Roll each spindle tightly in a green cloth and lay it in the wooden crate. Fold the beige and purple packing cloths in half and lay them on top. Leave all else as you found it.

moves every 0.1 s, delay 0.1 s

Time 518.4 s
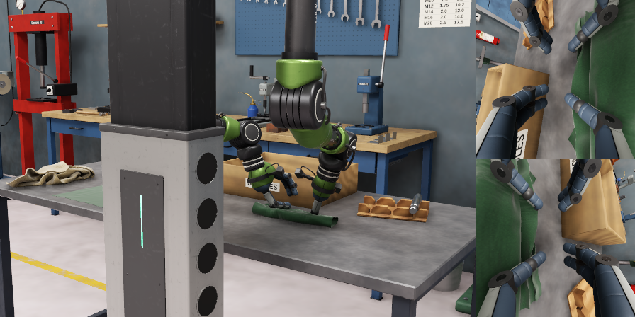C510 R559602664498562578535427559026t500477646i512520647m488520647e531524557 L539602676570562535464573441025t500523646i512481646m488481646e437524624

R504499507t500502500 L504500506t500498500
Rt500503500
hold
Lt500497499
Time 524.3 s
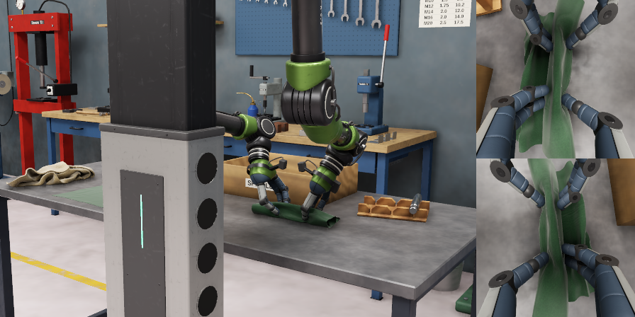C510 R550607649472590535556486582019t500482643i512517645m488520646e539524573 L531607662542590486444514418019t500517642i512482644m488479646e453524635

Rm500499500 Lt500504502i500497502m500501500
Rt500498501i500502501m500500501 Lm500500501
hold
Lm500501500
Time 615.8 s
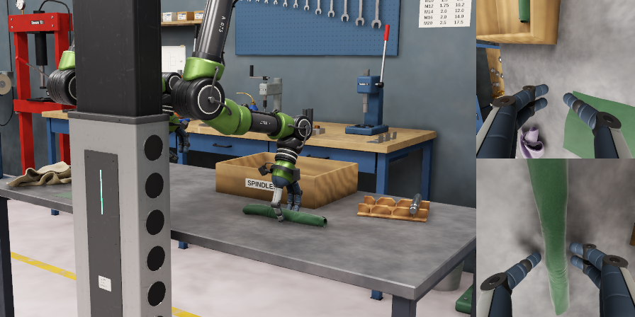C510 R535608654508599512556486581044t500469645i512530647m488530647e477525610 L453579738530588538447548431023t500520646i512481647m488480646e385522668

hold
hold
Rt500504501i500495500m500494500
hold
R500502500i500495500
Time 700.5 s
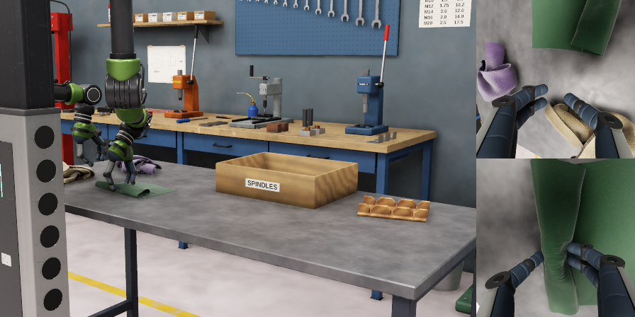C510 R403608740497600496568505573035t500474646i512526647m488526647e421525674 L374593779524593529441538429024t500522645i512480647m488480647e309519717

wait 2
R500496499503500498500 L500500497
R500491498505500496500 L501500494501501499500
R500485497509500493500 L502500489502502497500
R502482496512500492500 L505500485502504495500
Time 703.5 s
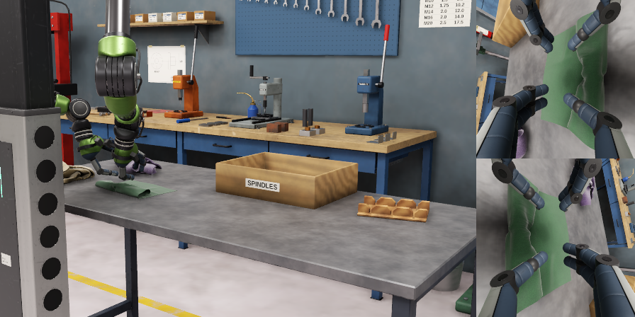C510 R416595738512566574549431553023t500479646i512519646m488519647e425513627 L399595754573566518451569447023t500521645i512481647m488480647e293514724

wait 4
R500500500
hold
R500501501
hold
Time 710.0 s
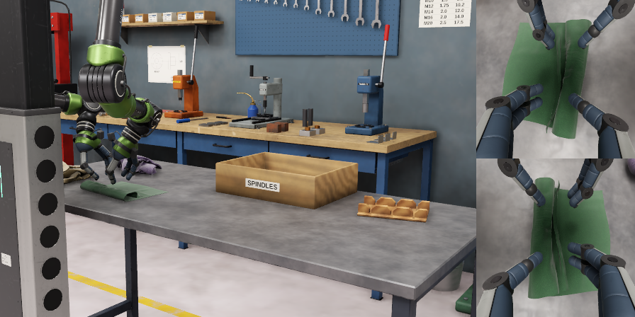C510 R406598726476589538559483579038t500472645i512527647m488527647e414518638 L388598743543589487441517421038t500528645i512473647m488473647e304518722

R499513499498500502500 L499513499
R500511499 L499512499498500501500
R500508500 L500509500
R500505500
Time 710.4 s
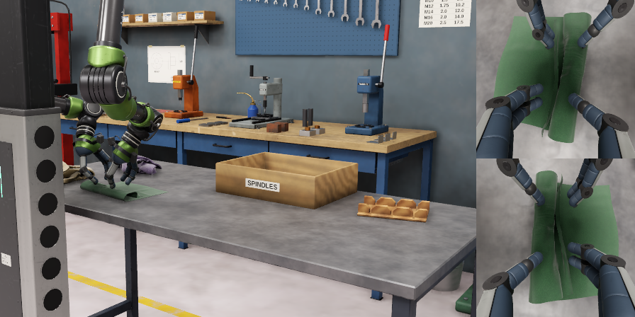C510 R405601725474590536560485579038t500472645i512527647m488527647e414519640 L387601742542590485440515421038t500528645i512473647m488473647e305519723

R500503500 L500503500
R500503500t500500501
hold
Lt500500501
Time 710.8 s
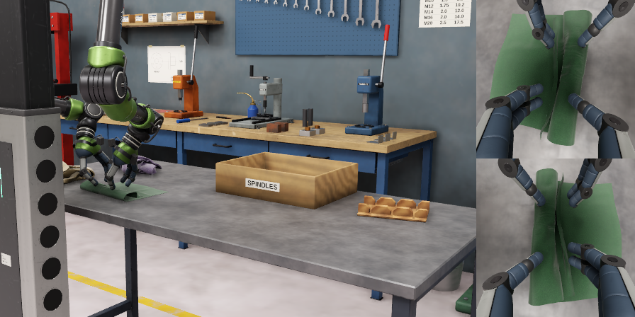C510 R405602725473590536560486579037t500472645i512527647m488527647e414519641 L387603742542590484440514421038t500528645i512473647m488473647e306519723

Rt500499501
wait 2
R500503500 L500502499
R499503499 L499502498
R497503498 L497502497
R496502496 L496501495t500501500
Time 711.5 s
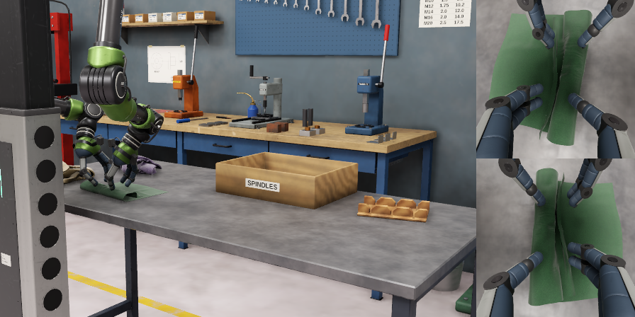C510 R405603725473590535560487579038t500472646i512527647m488527647e414519641 L387603742541590484440514421038t500528646i512473647m488473647e306519723

R495501495 L495501494
R494501493 L494501493
R493501493 L494501493
R493502493 L494502493t500499500
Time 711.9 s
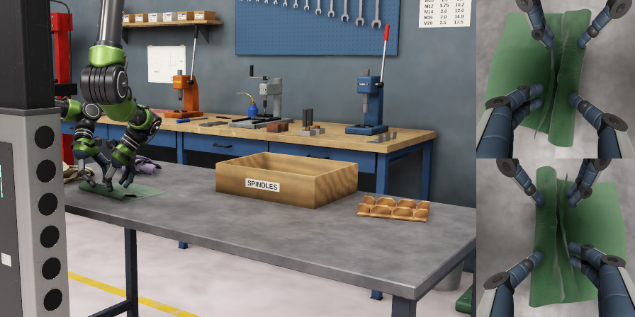C510 R404603724474590536560486579038t500471646i512527647m488527647e415518639 L386603741541590484440514421038t500529646i512473647m488473647e304518723

R494502494 L494502494
R495502495 L495502495
R496502496 L496501496
R498501497 L498501497
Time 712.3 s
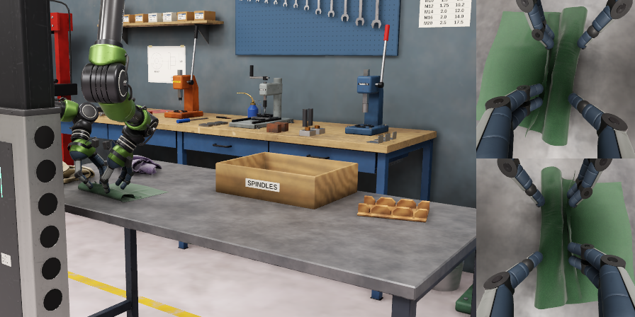C510 R402604721474590536560486579038t500471646i512527647m488527647e416517637 L383604738542590485440514421038t500528646i512473647m488473647e302517722

R499501498
hold
hold
R500502500494500504500t500500499i500501500m500501500 L499503500495500504500t500501500i500499500m500499500
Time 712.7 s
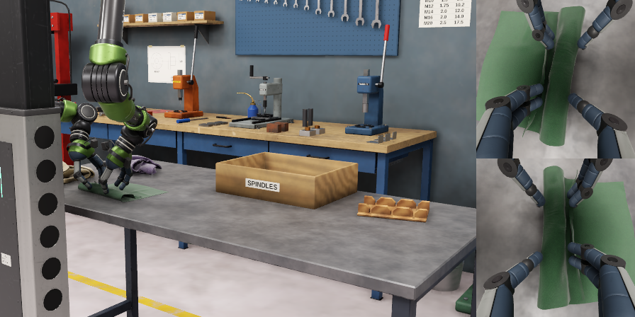C510 R401604721474590536560486579038t500471646i512527647m488527647e416517637 L383604737542590485440514421038t500528646i512473647m488473647e301517722

R501505501490500507500 L500505501490500508500
R501506502488500509500 L501507501488500509500
R501507502490500507500i500501500 L501506502490500508500
R500506501494500505500 L500505500
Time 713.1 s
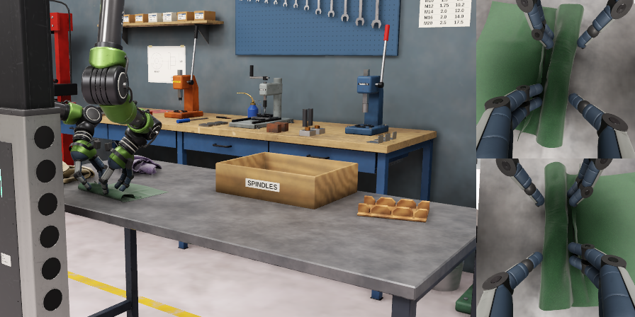C510 R401606721468591527560497580039t500471645i512527647m488528647e415519642 L383606737535591476440502420039t500529646i512472647m488472647e306519723

R499504499 L499504499
R497502496 L497503496
R496501495 L495501495
R495500494500500499500 L494500494
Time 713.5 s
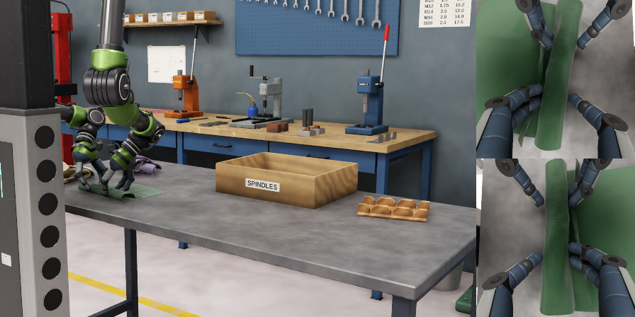C510 R401607720465590524560502580039t500471645i512528647m488528647e415520645 L382607737532591473440498420040t500529646i512472647m488471647e309520725

R495500494 L495500494
R495500494 L495500494
R495500494 L495500494m500501499
R495500494m500499500 L495500494
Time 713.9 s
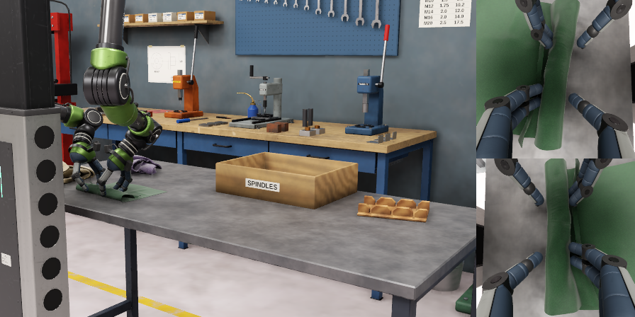C510 R399607719466591524560502580040t500471645i512528647m488529647e415520643 L381607735532591473440498420040t500529646i512472647m488471647e307520724

R495500494 L495500494m500502499
R495500495 L495500495
R496500496 L496500496
hold
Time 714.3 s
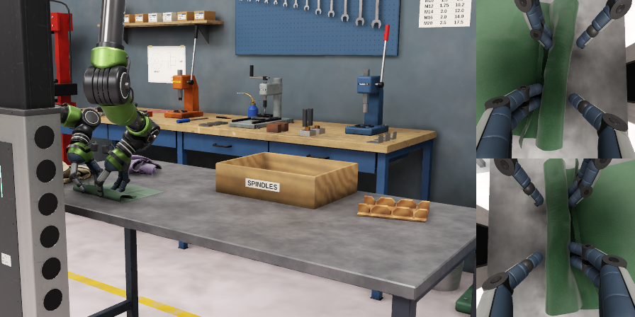C510 R398607717466591524560502580040t500471645i512528647m488529647e416519641 L379607734532591473440498420039t500529646i512472647m488472646e305519723

hold
Rm500498499 Lm500502500
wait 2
Rm500499500
R500499500501500500500 L500499499501500499500
R502497501502500499500 L499497498502500498500
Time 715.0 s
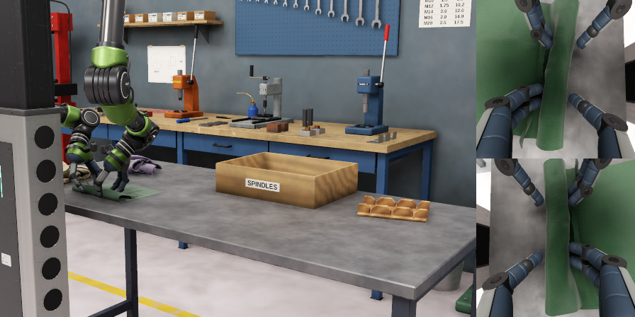C510 R398607717465591524560502580039t500471645i512528647m488528646e416519641 L379607733532591473440498420039t500529646i512472647m488472646e305519723

R503496502503500498500 L500496498503500497500
R505497504503500497500 L501497500503500498500
R505500505503500498500m500501500 L503499503503500498500
R504502505 L504502505
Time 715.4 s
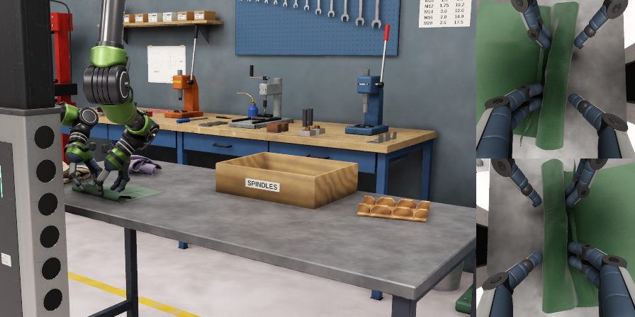C510 R398607717467591526560499580039t500471645i512528647m488527646e416518640 L379607733534591475440501420039t500529646i512472647m488472646e303518723

R503503505500500500500 L504503505500500500500m500500501
R502504503499500501500 L502505503498500501500m500499500
R502504502498500501500
hold
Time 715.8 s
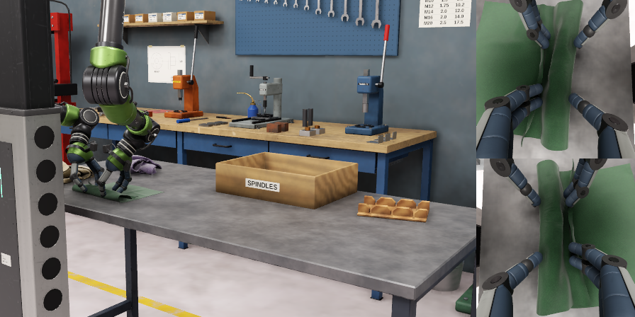C510 R399607719468591527560497580039t500471645i512528647m488528646e416519641 L380607734535591476440503420039t500529646i512472647m488473647e304519723

R500501500
L500500500
Rt500499501
hold
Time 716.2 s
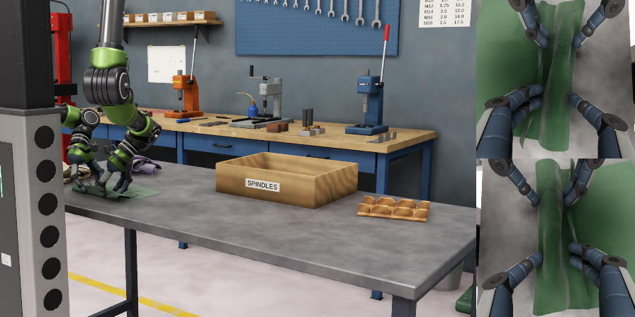C510 R400608719467591526560499580039t500472645i512528647m488528646e415519642 L380608734535590475440501420039t500529646i512472647m488473646e305519723

Rt500499501
Rm500500501 Lm500499501
hold
L501501501
hold
Lm500498500
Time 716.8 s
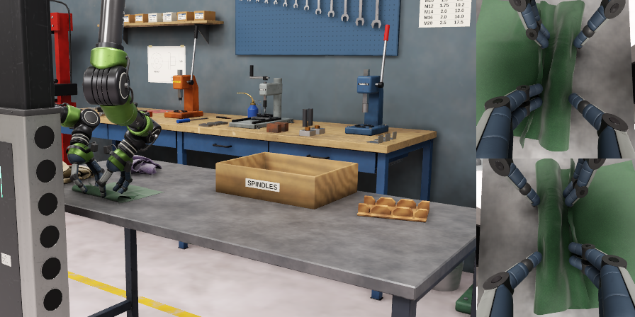C510 R400608719467591526560499580040t500470646i512528647m488528647e416519642 L380608734535591475440501420039t500529646i512472647m488473647e305519723

hold
hold
R501500501498500502500t500506499i500495500m500495500 L501500501498500502500t500494500i500505500m500504501
R502500502495500504500 L502500502495500504500
R503499504493500506500t500506500i500495500m500494500 L503499504493500506500t500494500i500505500
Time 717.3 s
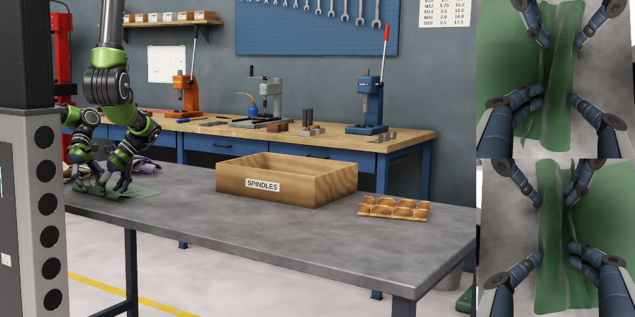C510 R400608719466591526560500580036t500473646i512526647m488527647e415519642 L380608735534591475440500420035t500526646i512474647m488475646e305519723

R504499505491500507500t500505500i500495500m500494500 L503499504491500507500t500498500i500501500m500501500
R504499505490500508500t500506498i500495499m500495499 L504499504490500508500t500487495i500509497m500510497
R504499505490500507500t500519493i500486496m500486496 L503499504490500508500t500477490i500518494m500518494
R503499503491500506500t500527487i500479492m500479492 L503499504492500506500t500476489i500519493m500519493
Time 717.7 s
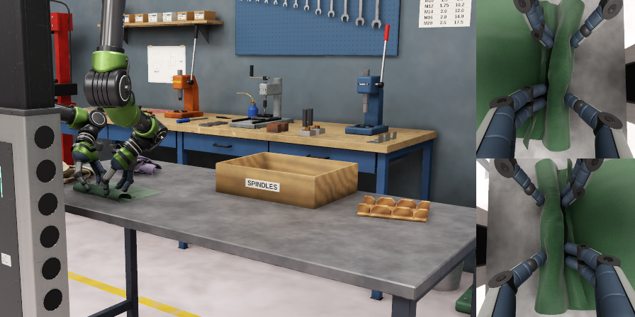C510 R401607720460590517560512579024t500479645i512520646m488521646e415521649 L381607736527590466440488421022t500519644i512480645m488479646e311521726

R502499503494500505500t500519492i500486495m500484495 L502499503494500504500t500483493i500511497m500515495
R501500501496500503500t500512496i500492497m500489496 Lt500490497i500504499m500510497
Rt500504500i500498500m500494499 L500502500498500502500t500496500i500499501m500506499
Rt500500501i500502501m500497499 L500502500t500499501i500496502m500503500
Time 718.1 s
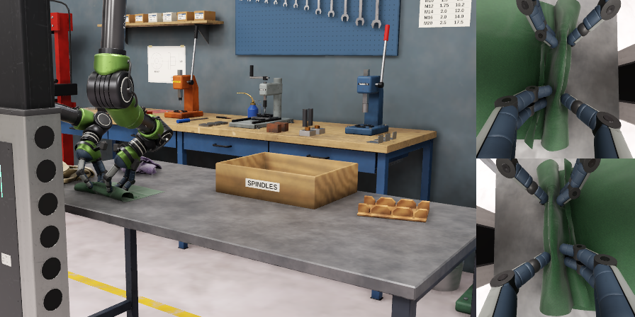C510 R402607721455589511559520578016t500484643i512514644m488520646e415522654 L382607737523589460441480422016t500516643i512487644m488480646e316522728

hold
Ri500502501m500497500 Li500498501
Rt500500501i500502501m500498500 Lt500498500i500499501
Lt500499500i500499501m500502500
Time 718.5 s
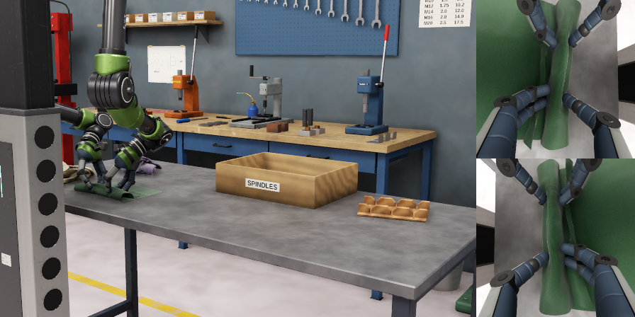C510 R402607721455589510559521578019t500482644i512516645m488520646e416523655 L382607737522589459441479422019t500518644i512483645m488480646e317523729

Rt500500501m500499500 Li500498501
Lt500499500
Lt500499500m500501500
L500501500t500501500i500498500m500499500
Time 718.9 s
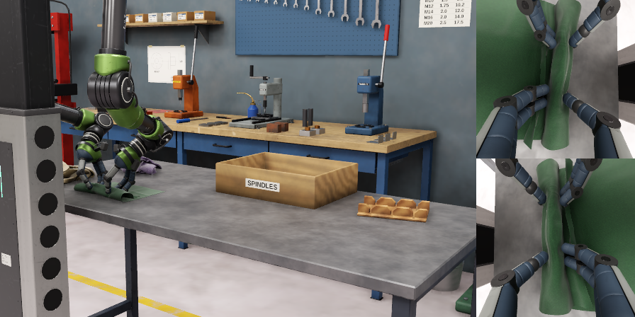C510 R402607721455589510559521578021t500480646i512517646m488520646e416523655 L382607737522589460441479422021t500519645i512482646m488480646e317523729

Ri500501501 L501498500502501499500t500503500i500496500m500498500
L501493500504503497500t500504500m500497500
L500488499507504494500
L499484498509503492500
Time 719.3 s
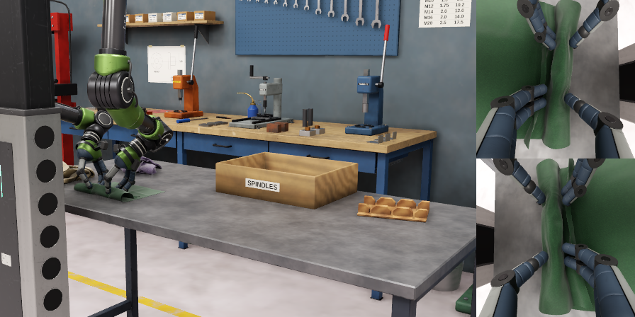C510 R402607721455589510559521578022t500480646i512518647m488519646e416523655 L382606737523589461439482422027t500522645i512479646m488478646e317522728

L498485498509501492500
hold
hold
hold
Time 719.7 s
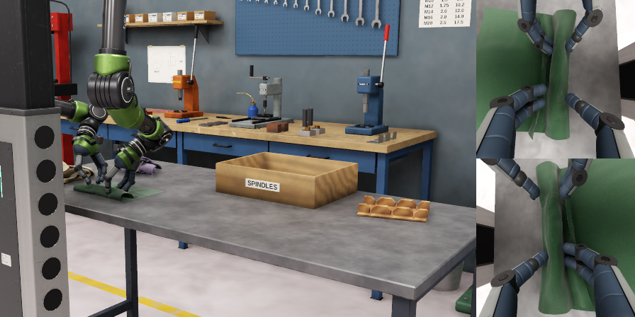C510 R402607721455589510559521578022t500480646i512518647m488520646e416523655 L382602737529590469437494422029t500524645i512478646m488477647e310520725

hold
L500496499505500496500t500497500i500503500m500503500
L501492499511500492500t500494499i500505499m500505499
L501490499515500488500t500498500i500502500m500503500
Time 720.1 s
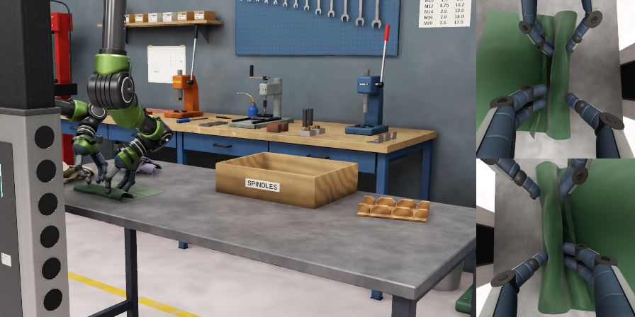C510 R402607721455589510559521578022t500480646i512518647m488519646e416523655 L382601737531591471437497422026t500522645i512479646m488478646e309520724

L502490501517500486500t500492497i500506498m500507498
L503492501517500486500t500484494i500513496m500513496
L504494502517500486500t500501501i500499501m500499501
L504495502517500486500m500495502
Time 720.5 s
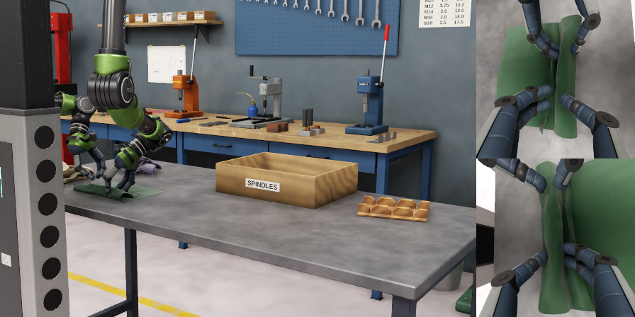C510 R402607721455589510559521578022t500480646i512518647m488520646e416523655 L383598737544589488438520424006t500511641i512488644m488488644e298516722

Rm500499500 L504496502517500486500t500510504
L503497502517500486500
L502498502517500486500
L502499502517500486500
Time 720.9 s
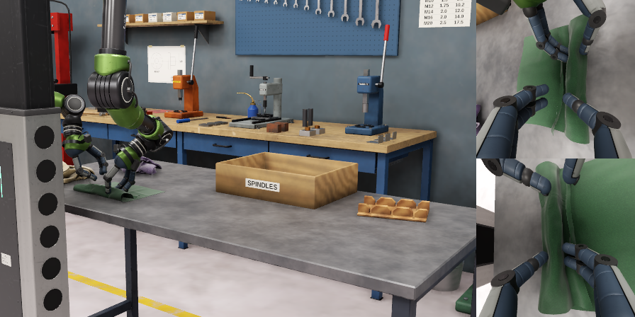C510 R402607721455589510559521578022t500480646i512518647m488520646e416523655 L385597739557582504443543430021t500520645i512481647m488481647e288512725

L502500502516500486500
L502502502515500487500
L501505501514500489500
L501508500510500492500
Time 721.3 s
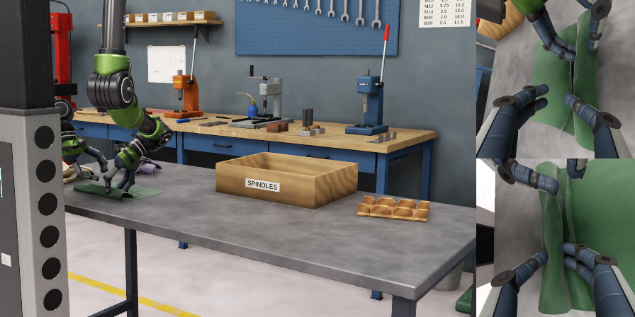C510 R402607721455589510559521578022t500480646i512518647m488520646e416523655 L386597740569570518451563440022t500520645i512481647m488481647e280508737

L501510499
L500511499
L500510499
L500507499
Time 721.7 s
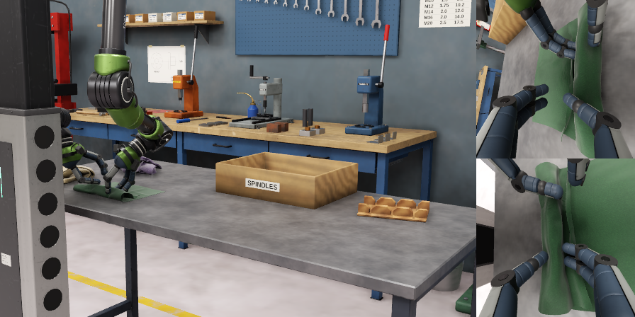C510 R402607721455589510559521578022t500480646i512518647m488519646e416523655 L386600740572565523455570444022t500520645i512481647m488481647e280508747

L500505499
Lt500501500
hold
Lt500503501
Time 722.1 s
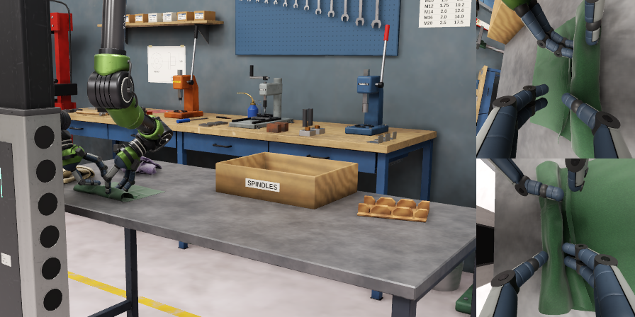C510 R402607721455589510559521578022t500480646i512519647m488520646e416523655 L386601740572565523455570444019t500518645i512481647m488481647e281508747

Lt500504501
Lt500505502
hold
R500500500t500501500 Lt500506502
R501500501t500499500i500502500m500501500
R501498501502501499500t500497500i500503500m500502500 Lt500507502
R501493500504503497500t500496500i500504500m500503500
R500487499507504495500
